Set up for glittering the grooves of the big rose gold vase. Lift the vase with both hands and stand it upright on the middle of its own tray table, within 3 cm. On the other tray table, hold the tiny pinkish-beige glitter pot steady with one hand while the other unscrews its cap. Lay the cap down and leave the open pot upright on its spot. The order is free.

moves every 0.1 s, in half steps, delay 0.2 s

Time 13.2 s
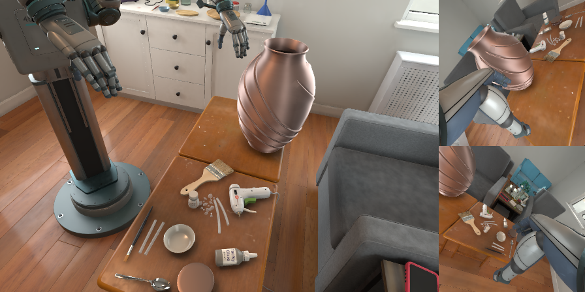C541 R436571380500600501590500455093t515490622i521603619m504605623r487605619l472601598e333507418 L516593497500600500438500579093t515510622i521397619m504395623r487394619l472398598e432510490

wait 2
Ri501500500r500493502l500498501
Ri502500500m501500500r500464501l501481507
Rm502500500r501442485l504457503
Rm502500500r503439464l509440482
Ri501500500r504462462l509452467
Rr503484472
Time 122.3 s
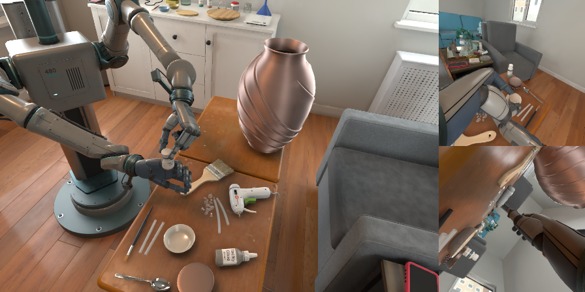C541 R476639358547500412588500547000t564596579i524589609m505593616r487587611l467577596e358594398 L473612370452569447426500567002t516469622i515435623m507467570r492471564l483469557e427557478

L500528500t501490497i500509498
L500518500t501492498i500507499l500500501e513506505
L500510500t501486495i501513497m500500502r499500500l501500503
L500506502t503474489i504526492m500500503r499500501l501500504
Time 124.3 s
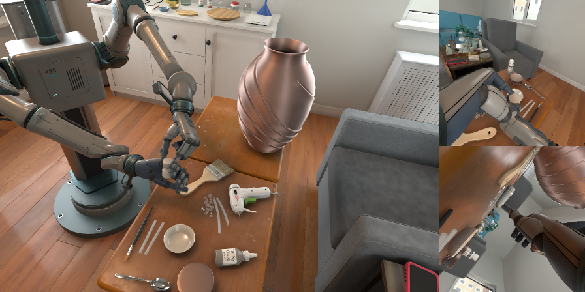C541 R476639358547500412588500547000t559599579i522566603m505567609r488563605l470559592e358594398 L473621370452569447426500567003t515469622i516435623m507467572r492471565l483469558e431560479

Ri500495497m500495497r500495497l500497498 Lt504467484i506533487
Ri500494496m500494495r501495496l501497498 Lt503472487i505528490
Rt499500500i500494495m500493494r501494495l501496498 Lt503477490i504523493m500500499
Rt498501500i500495495m500494495r500495496l501497498 Lt502481493i503517496
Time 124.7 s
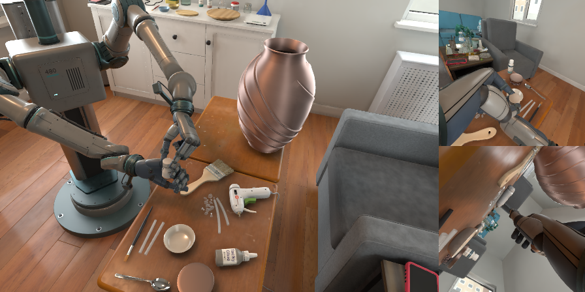C541 R476639358547500412588500547000t557599578i522561600m505562606r488559602l470556591e358594398 L473621370452569447426500567003t515469622i515436623m507467571r492471564l483469557e431560479

Rt496501499m500496496r500497497l500498499 Lt502482494i502517496
Rt495502499i500498498m500497497r500498498
Lt501485495i501512497
Ri500499499r500499499l500499499 Lt501489497i501506499
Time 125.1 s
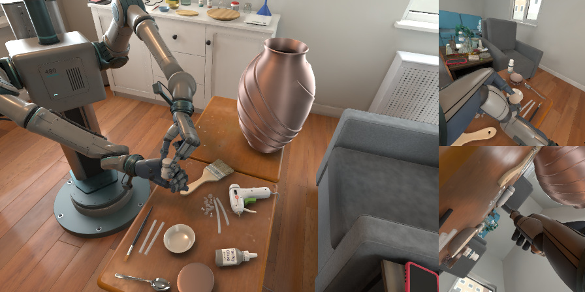C541 R476639358547500412588500547000t554600578i522555595m505556600r488553597l471553589e358594398 L473621370452569447426500567004t515471622i516436622m507467570r492471564l483469557e431560479

Rt501500500i500498498m500498498r500498498 L498500500t501491497i501505499m500500501
Rt502499500l500498499 L496498501t502485495i502512498m500500503r499500500l501500502
Ri500498498m500498498r500498498l500498499 L496498501t502477491i503521494
Rm500498498l500499499 L496498501t503473488i504526492m500500501r500500499
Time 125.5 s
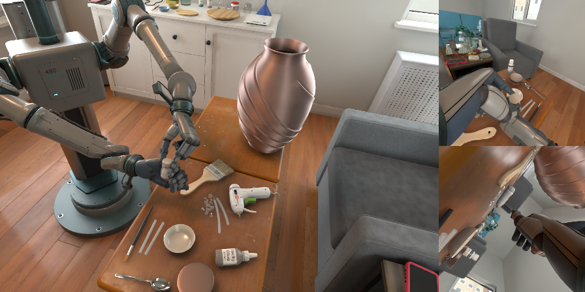C541 R476639358547500412588500547000t552601577i522553593m505553598r488551595l471552588e358594398 L473621371452569447426500567004t516470622i516435623m507467571r492471564l483469557e431559479

Ri500499498r500499498 Lm500500499l501500500
Ri500499498m500499498r500499499l500499499 L498500500t503472487i505527491m500500498r500500498
Rm500499498r500499499 L498500500t503474488
Ri500499498m500499498r500499499 Lt502474489i504527491m500500498
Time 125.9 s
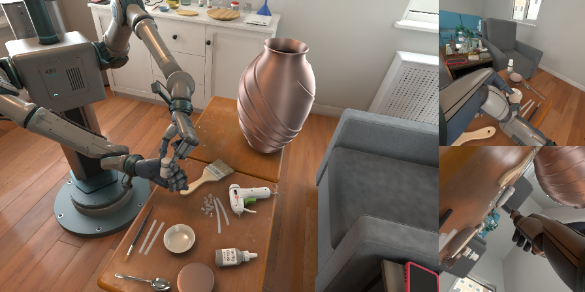C541 R476639358547500412588500547000t554600577i522552591m505551596r488550593l471551587e358594398 L472621371452569447426500567003t516469621i515435623m507467572r492471565l483470558e430559479

Rm500499498 Lt502475490i504526492l500499500
Rm500499498r500499499 Lt502476490i500524492
Rt501500500i500499499m500499498r500499498l501499499 Lt507479492i494520493
Rt502500501i500498498m500498498r500498498l501498499 Lt507480493i503518495l501500500
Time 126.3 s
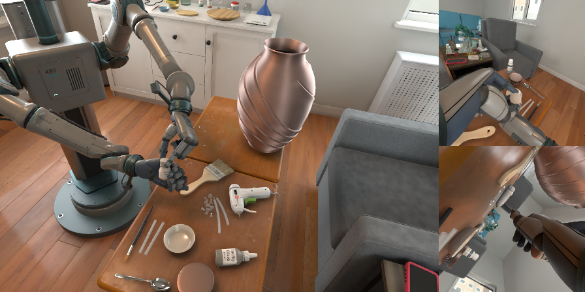C541 R476639358547500412588500547000t554600577i522551589m505550593r488549592l471551587e358594398 L472621371452569447426500567002t511469621i519436623m507467570r492471564l483469557e430559479

Ri500498497m500498497r500498497l500498498 L498498500t505479492i502519495
Ri500498496m500497496r500498497l500498498 Lt504471487i504528491
Rt499500500i500498496m500498496r500498497l500498498 Lt504466483i506534487
Ri500498496m500498495r500498496 Lt504466483i507536486
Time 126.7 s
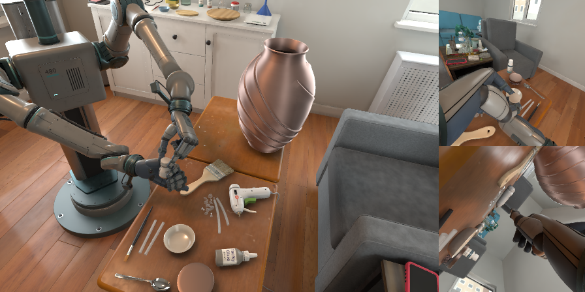C541 R476639358547500412588500547000t556600578i522549587m505548590r488547589l471549585e358594398 L472620371452569447426500567003t516469622i515434623m507467570r492471564l483469557e430559479

Ri500498496m500498495r500498496l500499498 Lt504470486i506532489
Ri500498496m500498496l500499499 Lt503473488i505528491
Rm500498496r500498497l500499499 Lt502477491i504522494
Ri500499497r500499497l500499499 Lt500482493i502515496r500500499
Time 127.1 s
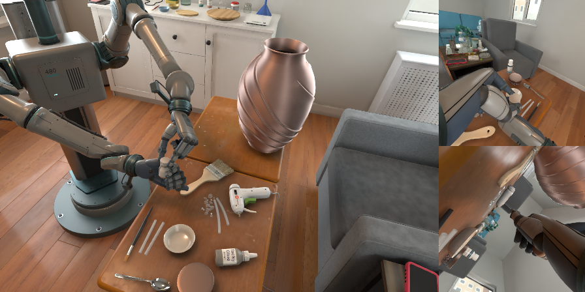C541 R476639358547500412588500547000t555600578i522546582m505545585r488544585l471547584e358594398 L471620371452569447426500567003t517469622i515436622m507467570r492471564l483469557e430559479

Ri500499497m500499497r500499497 Lt500487496i502511498
Ri500499498m500499498 Lt499491497i500507499
Ri500499497m500499497r500499498l501499498 L498498500t500489496i502510498m500500501l501500502
Ri500499497m500499496r500499497 L496498501t501481493i503517496m500500502r499499500
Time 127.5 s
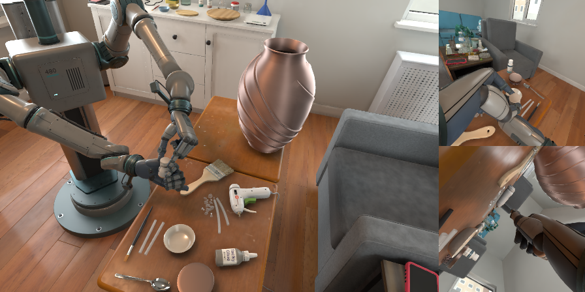C541 R476639358547500412588500547000t555600578i522544581m505543583r488543581l471546583e358594398 L471620371452569447426500567004t516470622i515435623m507467570r492471564l483469557e430559479

Ri500499497r500499497 L496500499t502475490i504524493r499500500
Ri500499495m500499495r500499496l500499498 Lt503468484i505532488
Ri500499495m500499495r500499496 Lt504464481i506537485m500500499r500500498l501500500
Ri500499495m500499495r500499496l500499498 L500500500i506536485
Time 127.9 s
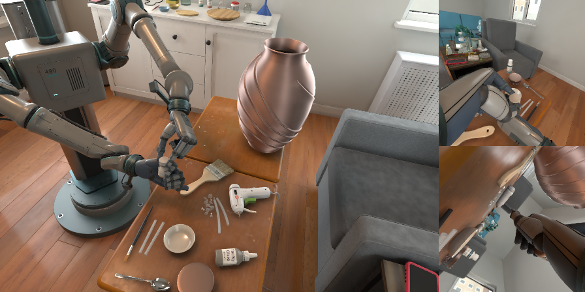C541 R476639358547500412588500547000t555600578i522543579m505542581r488542580l472546581e358594398 L471620371452569447426500567003t516469622i516435623m507467572r492471565l483469558e430558479

Rt499500500i500499496m500499495r500499496l500499498
Rm500499496r500499497 Lt503468484i506533487m500500499
Ri500499497 Lt502477491i504523493
Rm500499497 Lt500492498i501508499r500500499l501500500
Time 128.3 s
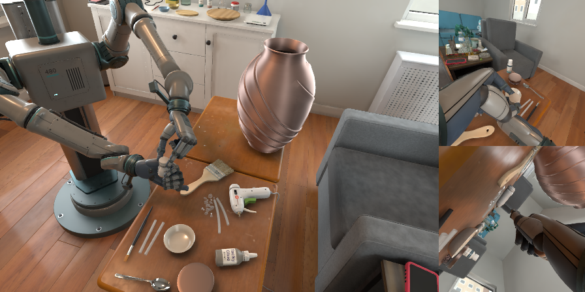C541 R476639358547500412588500547000t554600578i521541577m505539579r489540579l472545579e358594398 L471620371452569447426500567002t516469622i515435623m507467571r492471564l483469557e430558479

Rr500499498 Lt500501500i500499500m500500501r500500501l500500501
Ri500499497m500499497 Lt500503499i499497500r500500501l500500501
Rm500499497r500499498l500499499 Lt500504499i500495500r499500500l500500501
Rr500499498 Lt500508499i500491500m500499507r500500504l500501504
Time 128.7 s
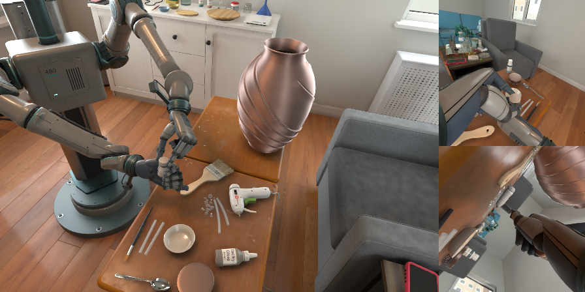C541 R476639358547500412588500547000t554600578i521540576m505538577r489539578l472544579e358594398 L471620371452569447426500567006t516471622i515434623m507467571r493471565l483469557e429558479

Ri500499497m500500497r500499498l500499499 Lt499507500i500493500m500498507r500501506l500499509
Rt501500500i500500499m500500499r500500499 Lt499504501i500498500m499498510r499499509l500499506
Lm499498506l500499504
Ri500499497m500500497r500499497l500499499 Lr499498505l500499502
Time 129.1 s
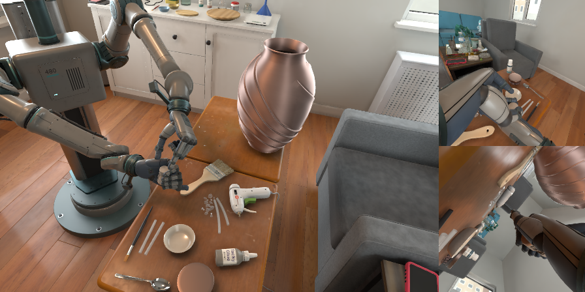C541 R476639358547500412588500547000t554600578i521538574m505537576r489538576l472543578e358594398 L471620371452569447426500567017t516478621i515426623m507466577r492471570l482470563e430558479

Rr500499497 Lt500499500m500499503r500498504l500499506
Lm500499503
Rt502499500i500500497m500500497l500499499 Ll500499504
Ri500500497r500499497 Lm500499502
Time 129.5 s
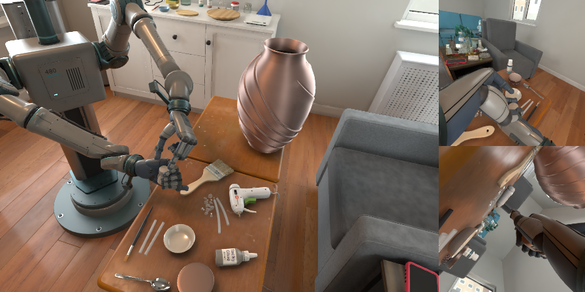C541 R476639358547500412588500547000t555600578i521537573m505536575r489537575l472543577e358594398 L471620371452569447426500567018t515479622i515427623m506464583r491469577l482468568e430558479

Rm500500497 Lm500500502
Rt503499501m500500497l500499499 Lt500502500i500498500
Rt505498501i501500497r500500497 L500492500
R500500502502500498500t507497501m500500497r500500497 L500480500
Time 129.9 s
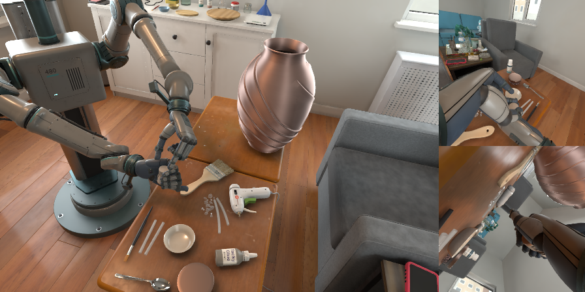C541 R476639358547500412588500547000t556599578i521537573m505536574r489536574l472542576e358594398 L471620371452569447426500567018t515478622i515427623m506464586r492468578l482468570e430558479

R502500502511500492500l500499499 L501464506498500500500
R503504504523498485500i500500497m500500497r500500497 L505452513496498503500
R508506509545496472500 L515460534489494508500
R511510514565494460500m500500497r500500497l500499499e483550477 L523478550484490513500e537482568
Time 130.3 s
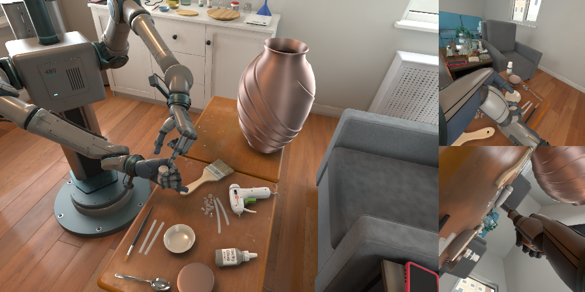C541 R477640358547503412588494547000t563596579i522536572m505535573r489535573l472541575e358594397 L471614372451569446425500567020t515480622i515426623m506464587r492468578l482468570e428557480

R516510517574494454500i500500499m500501499r500500499l500500499e483560477 L529490561479490517500e553490587
R516510517576496453500e489558486 L528496564479490517500e555500587
R518512517576496453500i500500498m500500498r500500498l501500499e497558495 L524498558481490514500e550508582
R518514519576494455500i500500497m500500497e500556500 L520498549484492512500e541512569
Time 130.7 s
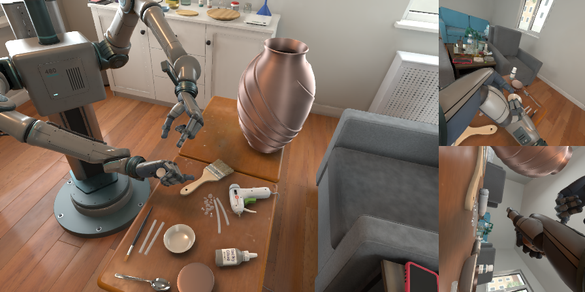C541 R480642362555529422577447535000t564596579i522536572m505534573r489534572l472540574e355604393 L476609382450556434421500561020t515480622i515425623m506464587r492468578l482468570e433553492

R518516519576494455500m500500496r500500497l500499498e503556504 L515500534489494508500e529512549
R518516519577496457500i500500496m500500496r500500497e506552509 L508500519493496506500
R518518519579496457500r500500497e511550514 L502500508
R515516515579496459500i500500494m500500493r500500494l500499497e509548514 L503500504
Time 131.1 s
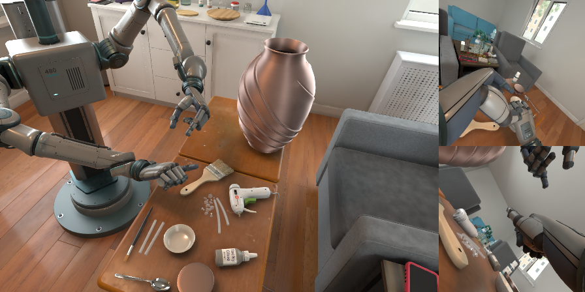C541 R484646366571547447553415496000t564596579i522535571m505534572r489534571l472540573e355616393 L480609391450545426417500556020t515480622i515425623m506464587r492468578l482468570e442555508

R515514513579496459500i500500494r500500494e508544517
R513512512579496459500i500500494m500500493r500500494e508542517
R512510510580496461500i501500494m500500493r500500494l500499497e506538517
R509506504582496462500i501500494e503534516
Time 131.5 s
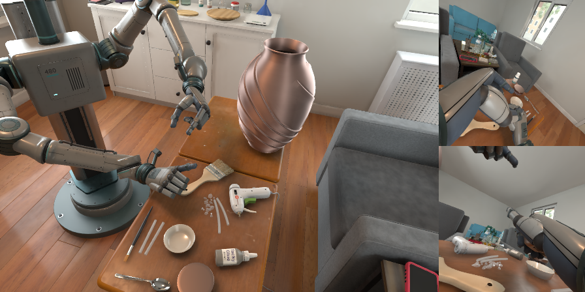C541 R489649371587545478528421446000t564596579i521534568m505532569r489532569l472539570e357626396 L481609392450544425417500556020t515480622i515425623m506464587r492468578l482468570e443556510

R507502503580496463500i500500494m500501493r500500494
R504502499579498465500i500500494l500499497
R502500498573498470500i500501494m501501493r499500494
R499496496564498474500i500501494
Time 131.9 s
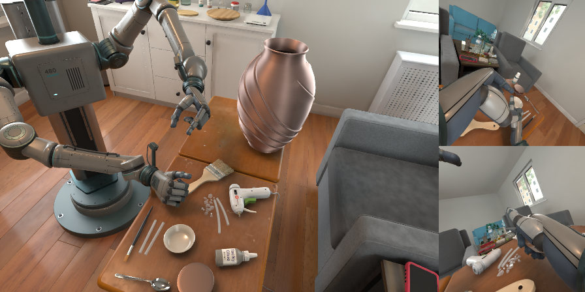C541 R491649373597524503513461409000t564596579i522532566m505531567r489530566l472538569e358633399 L481609392450544425417500556020t515480622i515425623m506464587r492468578l482468570e443556510

R499494496543500481500i500501494r500500494
R500498498526500488500m500501493l500499497e497514505
R500506500513500495500
R500514500i500501496m500501495r500500496l500500498
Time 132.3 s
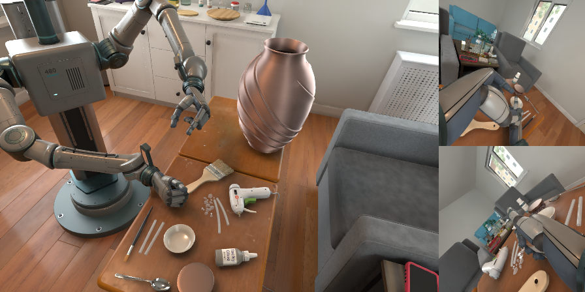C541 R491648372599504510510499401000t564596579i522531564m505531566r489529563l472537568e357637400 L481609392450544425417500556020t515480622i515425623m506464587r492468578l482468570e443556510

R500514500l500500498
R500510500
R500504500r500500496
R500502500
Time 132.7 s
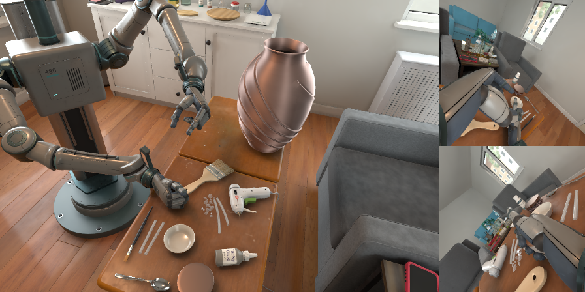C541 R491650372599502510510503401000t564596579i522531563m505530565r489528562l472536568e357639402 L481609392450544425417500556020t515480622i515425623m506464587r492468578l482468570e443556510

hold
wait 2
Ri500502505m500502505r500502505l500501502
Ri499508517m500509519r500509519l500503507
Ri500518527m500516527r499516525l500505509
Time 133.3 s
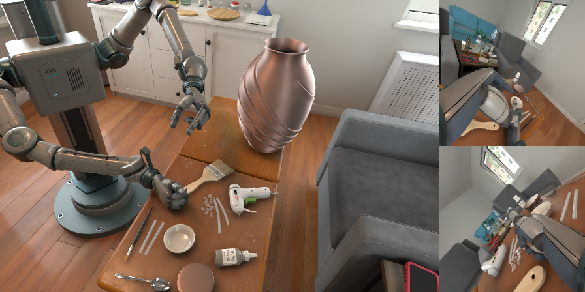C541 R491651372599502510510503401000t564596579i522531563m505530566r489528562l472536567e357639402 L481609392450544425417500556020t515480622i515425623m506464587r492468578l482468570e443556510

Ri500516523m500518524r499514521l500505508
Ri499511512r500508512l499506508
Rr500505506l499504505
Ri500502501
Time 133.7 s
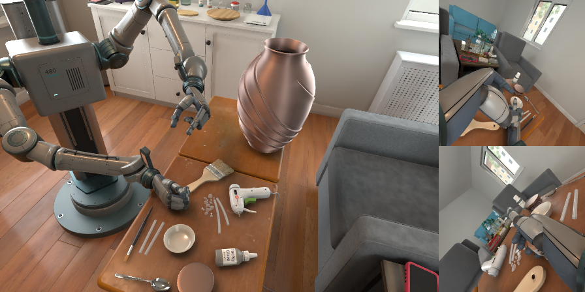C541 R491651372599502510510503401000t564596579i523545588m505545591r488542586l473541576e357639402 L481609392450544425417500556020t515480622i515425623m506464587r492468578l482468570e443556510

hold
hold
R500498498i501512510m500512510r500512509l499510508
R501496494r500512510
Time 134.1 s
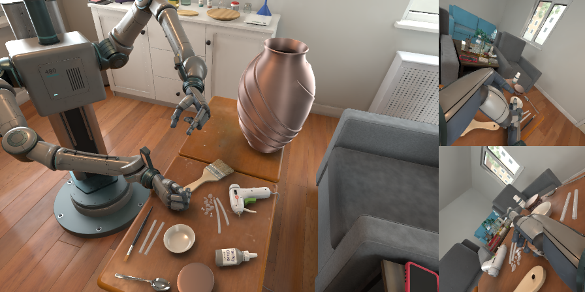C541 R491651372599502510510503401000t564596579i522550592m505551596r488546591l472545581e357639402 L481609392450544425417500556020t515480622i515425623m506464587r492468578l482468570e443556510

R503490487i500510507m500510508
R505480485i499504502m500505503r499505504l499503502
R504458489
R503440493
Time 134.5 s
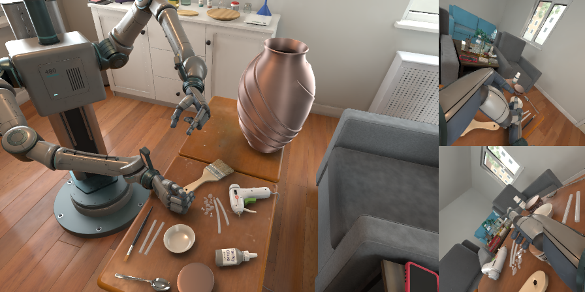C541 R491649370599502510510503401000t564596579i523562602m505563606r488558601l471554589e358638402 L481609392450544425417500556020t515480622i515425623m506464587r492468578l482468570e443556510

R502436498
R500446500
R500462498
R500478498
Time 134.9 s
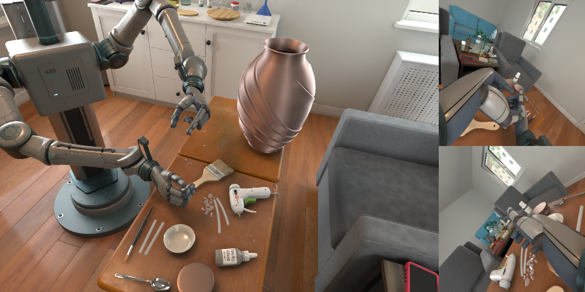C541 R492637369599502510510503401000t564596579i522562602m505564607r488560602l470555589e358632399 L481609392450544425417500556020t515480622i515425623m506464587r492468578l482468570e443556510

R500490500
hold
hold
hold
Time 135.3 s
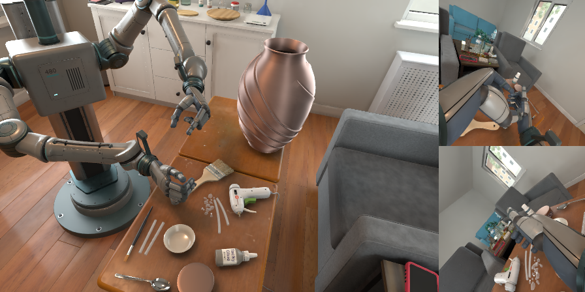C541 R492633369599503510510503401000t564596579i522562602m505564607r488560602l470555589e357629397 L481609392450544425417500556020t515480622i515425623m506464587r492468578l482468570e443556510

Rt502498502i500502503
Rt511479514i499510512m500494498r500498499
Rt506449532i496525518m500485492r501490495l502495498
Rt480423540i495533513m501477486r502482488l505486492
Rt446416528i495527505m501479484r503477482l508483488
Rt449443512i497516499m501487488r502484484l510486487
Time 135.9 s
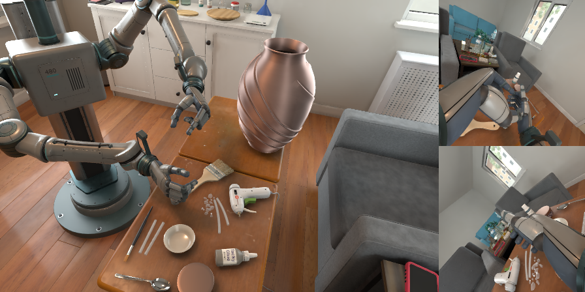C541 R492633369599502510510503401000t571585588i521569610m505561606r488558602l471555589e357629397 L481609392450544425417500556020t515480622i515425623m506464587r492468578l482468570e443556510

Rt465470499i499508498l508491489
Rt486489497m500498497r501496493l504496494
Rr500499497l500498497
R500500500495498503500t497509499i499489503r500498497l501499498
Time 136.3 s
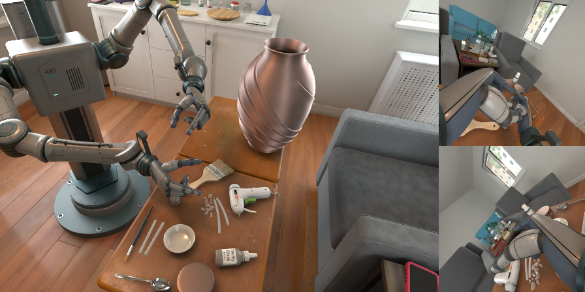C541 R492633369599502510510503401057t524497624i516601619m506538589r491535584l479536576e357629397 L481609392450544425417500556020t515480622i515425623m506464587r492468578l482468570e443556510

R500500500483498508500i499489503
R493498504462498516500t499511500i499489503e490490490
R481498508438496527500t500511500i500489502l501500500e477480478
R468498511421496535500t501511500i500488502e462464467
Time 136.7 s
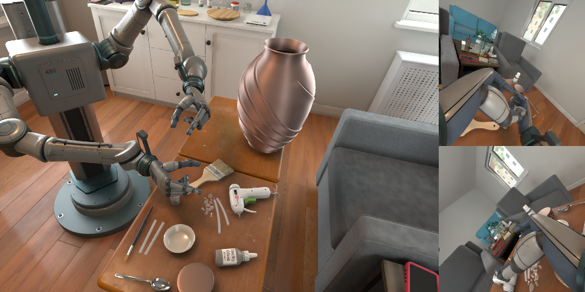C541 R492633369599505511511500401055t515497622i515598620m506536587r491532579l481532571e357628397 L481609392450544425417500556020t515480622i515425623m506464587r492468578l482468570e443556510

R456498515418494536500t501509500i500488501e455458462
R447502519418492536500t500506500i500495500
R441502521417492534500t500505500i500498500
R441506521417492534500t500502500i500501500
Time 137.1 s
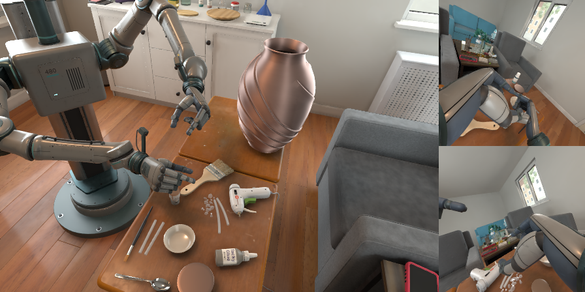C541 R486633371595529505518456412035t515510622i515584623m506536587r491532578l481532570e350621390 L481609392450544425417500556020t515480622i515425623m506464587r492468578l482468570e443556510

R445512522417490534500t501507499i501486499m500499498r500499498l501500499e451456480
R452522522417490532500t500500499i500498500m500500499r500500499l501500500
R459530521419488531500t501512498i501488499m500500499r500500498l501500499
R472536520419488531500t499499500i499506500m500501501r501500500l500500501
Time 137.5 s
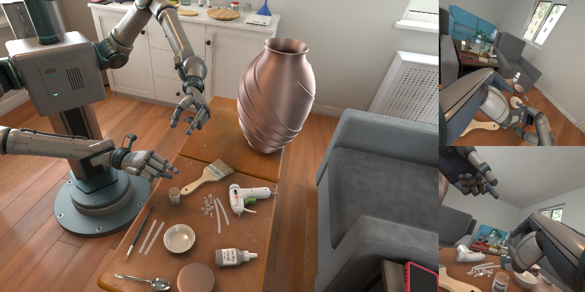C541 R472636375584551480541418461025t515517622i516577623m506536587r491531578l482532570e339611384 L481609392450544425417500556020t515480622i515425623m506464587r492468578l482468570e443556510

R483542518416488530500e500478502
R497546513416488530500
R508546507416488530500
R515542505414486528500r499500500
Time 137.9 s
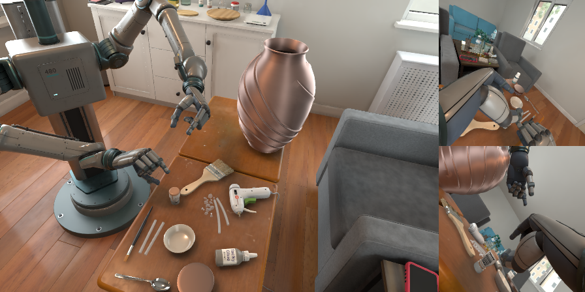C541 R465644378575548454561423518021t515520622i515575623m506537587r492531578l481532570e336604384 L481609392450544425417500556020t515480622i515425623m506464587r492468578l482468570e443556510

R517536503416486528500e539482518
R513528501423488524500
R506518501437490519500
R504508499454492514500
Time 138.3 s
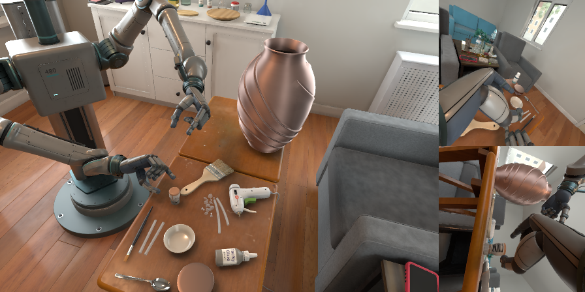C541 R467652378572528436569464563025t515518622i515578623m506537587r491531578l481532571e343599387 L481609392450544425417500556020t515480622i515425623m506464587r492468578l482468570e443556510

R502504500471494510500
R500502500485498505500
hold
R500500500500500500500
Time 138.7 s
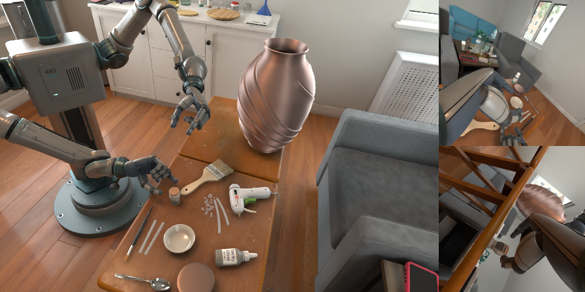C541 R468654378574511434567498574025t515517622i515578623m506537587r491531578l481532571e347596390 L481609392450544425417500556020t515480622i515425623m506464587r492468578l482468570e443556510

hold
hold
R504500497t500503500i500496500m500499499
R509502492t501512498i501487499m500498497r500499497l501500498
R516504487t500505500i500494500m500500499r500500499l501501500
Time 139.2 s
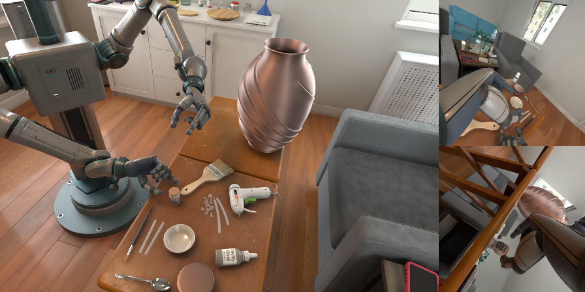C541 R468654378574510433567500574025t515518622i515578623m506537587r491531578l481532571e348595390 L481609392450544425417500556020t515480622i515425623m506464587r492468578l482468570e443556510

R519504482t500498500i500503500m500501501r500500501
R517504482m500501502r500500501
R513502483t500496501
R510502488e502516498
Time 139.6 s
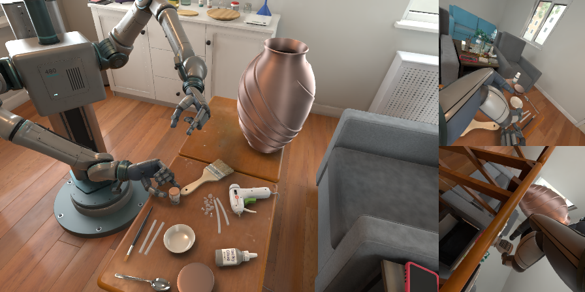C541 R471655375574510433567500574018t515522621i516573623m506536586r491531578l482532570e350597391 L481609392450544425417500556020t515480622i515425623m506464587r492468578l482468570e443556510

R507502494e500512498
hold
hold
hold
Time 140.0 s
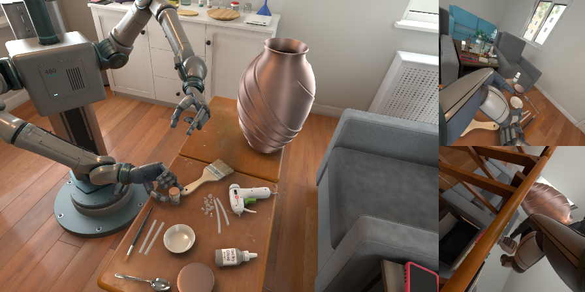C541 R473655373574510433567500574022t515519622i516576623m506537587r491531578l482532570e351600391 L481609392450544425417500556020t515480622i515425623m506464587r492468578l482468570e443556510

Rt500507500i500490500
hold
Rt500506500i500495500
Rt500505500i500497500
Rt501517494i502481496m500499498r500500498l501500499
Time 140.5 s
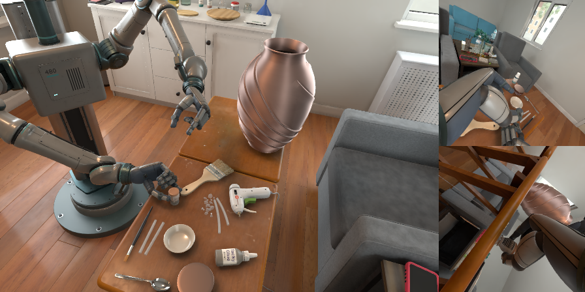C541 R473655373574510433567500574013t515524622i515568623m506537587r491531578l482532570e351600391 L481609392450544425417500556020t515480622i515425623m506464587r492468578l482468570e443556510

Rt504533485i506463487m500498496r500499496l501499496
Rt505540479i508456480m500498496l502499496
Rt504534483i507461484m500498496r500499496l502499496
Rt504532486i507463486m500498496r500499496l502500496
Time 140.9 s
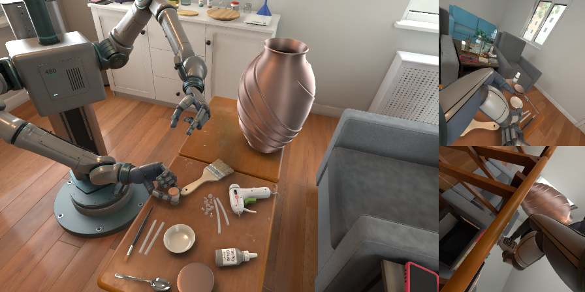C541 R473655373574510433567500574008t515528621i515567623m506535584r491531576l482532568e351600391 L481609392450544425417500556020t515480622i515425623m506464587r492468578l482468570e443556510

Rt503527489i505468489m501498496r500499496l501499496
Rt502522492i504474492m501499496r500499496l501499496
Rt501517494i503480495m500499496r500499496l501499496
Rt501512497i502485497m500499496r500499496
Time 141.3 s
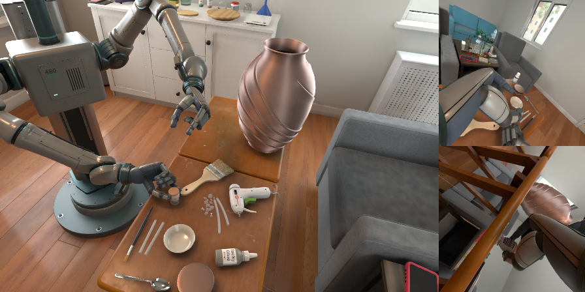C541 R473655373574510433567500574007t515528622i515567623m507533580r491530572l483531562e351600391 L481609392450544425417500556020t515480622i515425623m506464587r492468578l482468570e443556510

R500496500t501509498i502489498m500499496r500499496l500500498
R500492500t501513496i502485497m500499496r500500496l500501498
R500482500i502486497m500500496r500500496
R500472500t502516495i502484496
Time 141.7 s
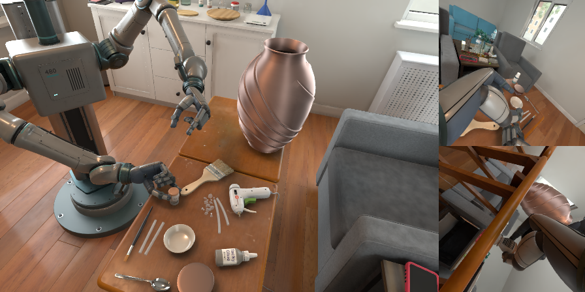C541 R473655373574510433567500574008t515526622i516566623m507532575r492528568l483530558e351600391 L481609392450544425417500556020t515480622i515425623m506464587r492468578l482468570e443556510

R500466498504500499500t502518494i503481495m500501498r500500497
R500464498514498497500t503523492i504476493m500501498
R500464498529496494500t504534485i506466487
R500468498547494490500t505539481i506460482
